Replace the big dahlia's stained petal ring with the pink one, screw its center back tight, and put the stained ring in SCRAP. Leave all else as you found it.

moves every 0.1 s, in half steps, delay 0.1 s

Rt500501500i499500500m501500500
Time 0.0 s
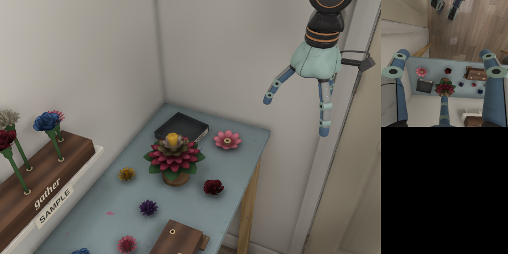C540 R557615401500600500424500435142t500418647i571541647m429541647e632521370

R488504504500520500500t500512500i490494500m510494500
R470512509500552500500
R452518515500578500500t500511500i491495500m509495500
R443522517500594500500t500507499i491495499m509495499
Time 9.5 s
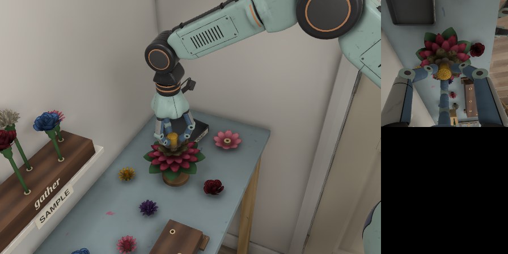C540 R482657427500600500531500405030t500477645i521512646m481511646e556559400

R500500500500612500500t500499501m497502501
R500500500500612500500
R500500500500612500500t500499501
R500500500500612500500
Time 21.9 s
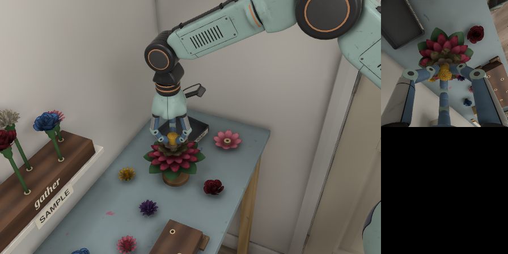C540 R482658427500600500507500400022t500481646i517510646m484508646e556559400

R500498500500392500500
R500498500500432500500
hold
Rt499514494i484490492m519493490
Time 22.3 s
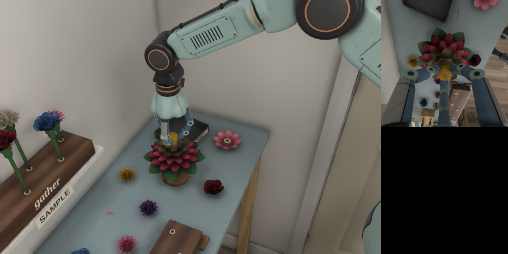C540 R482657427500600500571500430022t500481646i517510646m484508646e556559400

Rt499511495i487492493m516495492
Rt499511495
Rt499511495
R503498500t499511495m515494492
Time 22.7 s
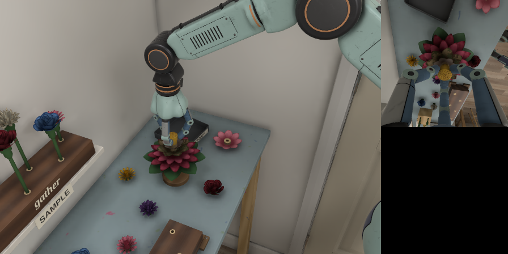C540 R482657427500600500572500431022t500481646i518510646m484508646e556559399

R503496500
Rt499512494i486491492m516493491
Rt499514493i484490491m519492490
Rt499515492i482489489m521491488
Rt499516492i481488489m521490488
Rt500508496i490494495m511495494
Rt500499500i500500501m500500501
R503496500500506500500t500498500i502501500m498501500
R501496502500516500500t500496500i504502500m497502500
R500498500500542500500m497502499
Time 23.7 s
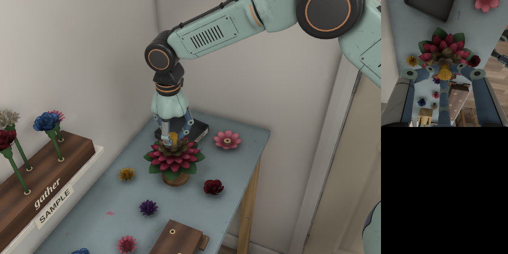C540 R482657427500600500571500429025t500479646i519510647m482509647e557558399

R500500500500578500500i502501500
R500500500500602500500m498502500
R500500500498610501500t500499500i500501500m498502500
R500500500498612501500
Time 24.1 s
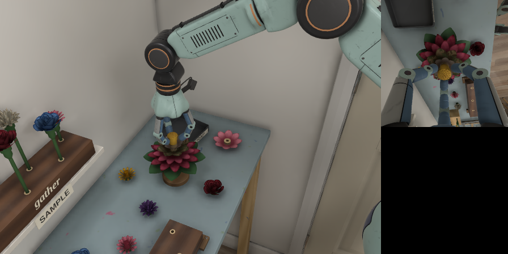C540 R482657427500600500527500404031t500476646i521512646m480511646e557558399

R500500500500610500500i501501500
R500500500500612500500t500499500
R500500500500610500500
R500500500498612501500
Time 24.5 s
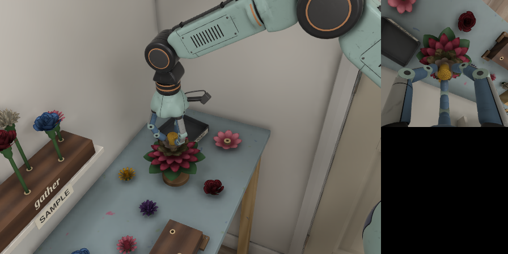C540 R482657427500600500447500415034t500475646i522513646m478512646e557558399

R500500500498610501500
R500500500500610500500
R500500500500612500500
R500500500498610501500
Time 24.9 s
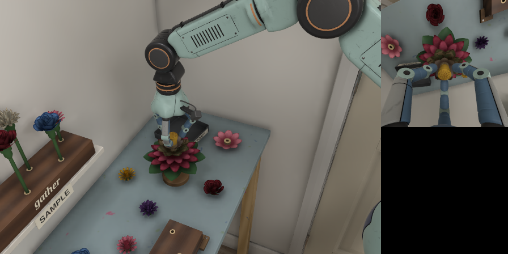C540 R482657427500600500401500483034t500475646i522513646m478512646e557558399

R500500500498610501500
R500500500500610500500
R500500500500612500500
R500500500500610500500
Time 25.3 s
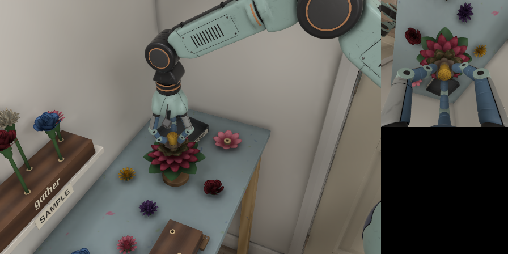C540 R482657427500600500421500561034t500475646i522513646m478512646e557558400

R500500500498612501500
R500500500500610503500
R500500500500612500500
R500500500500610500500
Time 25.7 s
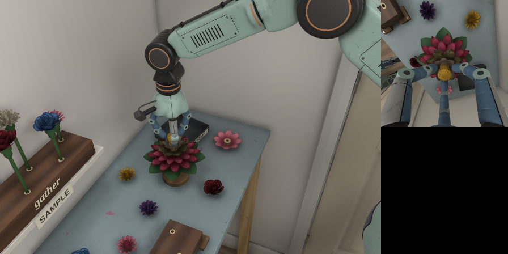C540 R482657427500600500492500600034t500475646i522513646m478512646e557558400

R500500500500612500500
R500498500500612500500
R500500500498610501500
R500500500500610503500
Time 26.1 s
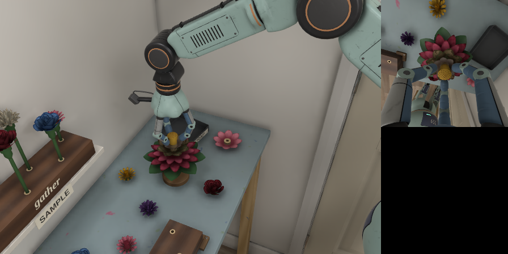C540 R482657427500600500569500573034t500475646i522513646m478512646e557558399

R500500500500612500500
R500500500500586500500
R500502500500544500500
R500500500
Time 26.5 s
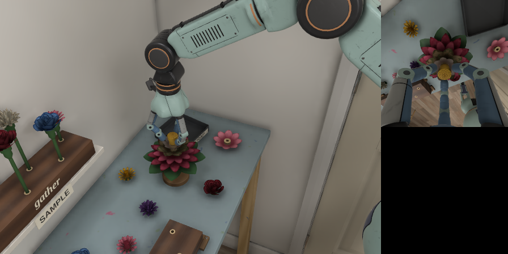C540 R482657427500600500600500506034t500475646i522513646m478512646e557558400

hold
hold
Rt500504500i496498500m504498500
hold
R499502498
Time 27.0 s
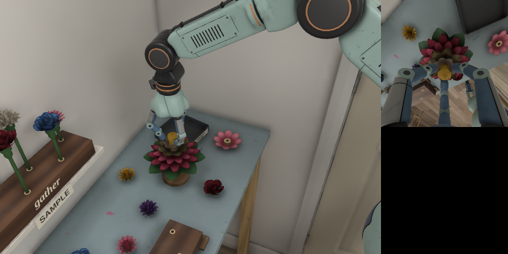C540 R482657427500600500600500501033t500475646i522512646m479512646e557558400

R499502498500496500500t500504500i496498500m504498500
R500502500500476500500t500504500i501500500m504498500
R500500500500452500500m504498500
R500500500500422500500t500502499i495496498m505498498
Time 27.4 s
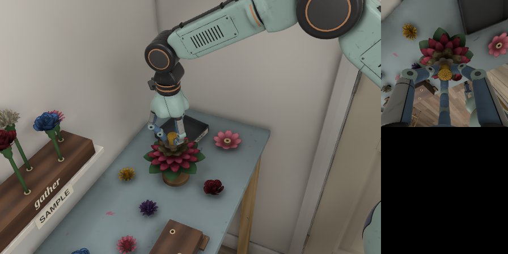C540 R482657427500600500600500508025t500480646i519511647m482510647e557559399

R500500500502396499500t500507496i487492494m511494494
R501500502502384499500t500511494i481489490m517492490
R500500500500382500500t500513494i481489490m519491489
R500498500500380500500t500514493i480489488m520491488
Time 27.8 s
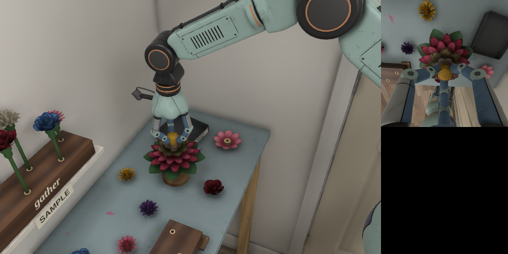C540 R482657427500600500571500571023t500481646i518510646m483508646e556559399

R500498500500380500500t500514493i479488488m521491488
R497498500500382500500
R497498500502380499500
R497498500502380499500
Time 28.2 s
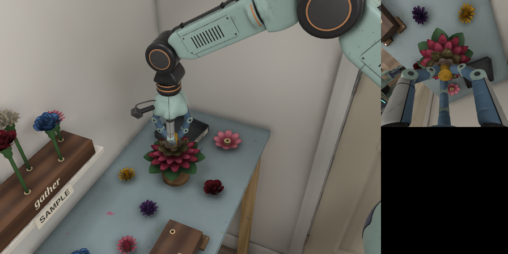C540 R482657427500600500490500600022t500482645i517510646m483508646e557558400

R499498498500384500500
R499498498500384500500m522492487
R499498498502380499500
R498498497502380499500
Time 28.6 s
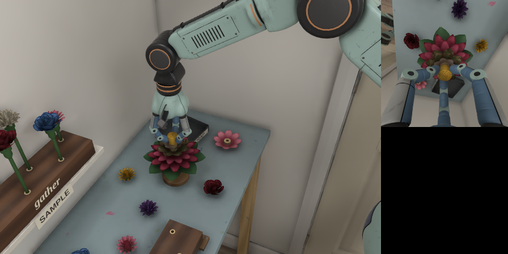C540 R482657427500600500417500555022t500482645i517510646m483508646e557558400

R498498497499380498500
R498498497499380498500
R498498497502382499500
R499498496502384499500i481488488m523493487
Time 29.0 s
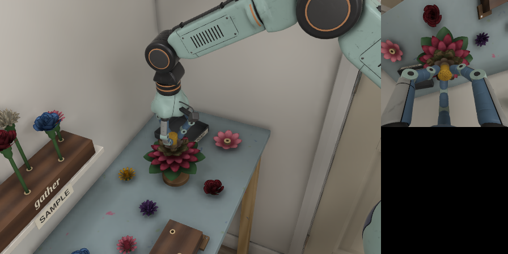C540 R482657427500600500405500469022t500482645i517510646m483508646e556559400

R499498496500380500500
R500498497500382500500
R500498497500382500500
R500498497502380499500
